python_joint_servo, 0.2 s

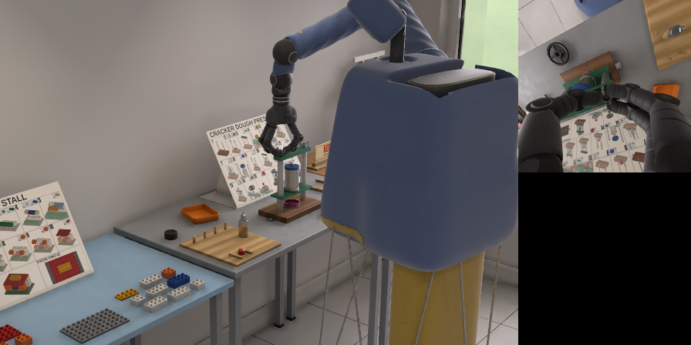R joints 119 32 -119 122 -67 15 105, 637 -129 973, -1 -1 -100, 32 95 -1, 10, tips 0 -17 158, 15 11 158, -15 20 161. Torso joints 652. Base. Camera -1339 1729 1815, 71 -63 -32, -66 -75 0
arm.servo_j([2.083, 0.564, -2.072, 2.127, -1.178, 0.261, 1.833])
arm.gripper.move(0.010)
arm.move_thumb(0.000, -0.017, 0.158)
arm.move_index(0.015, 0.011, 0.158)
arm.move_middle(-0.015, 0.020, 0.161)
torso.move(0.652)
base.move(0.000, 0.000, 0.000)

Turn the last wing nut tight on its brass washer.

arm.servo_j([2.082, 0.564, -2.072, 2.127, -1.177, 0.260, 1.834])
arm.gripper.move(0.021)
arm.move_thumb(0.000, -0.023, 0.158)
arm.move_index(0.015, 0.021, 0.159)
arm.move_middle(-0.015, 0.023, 0.161)
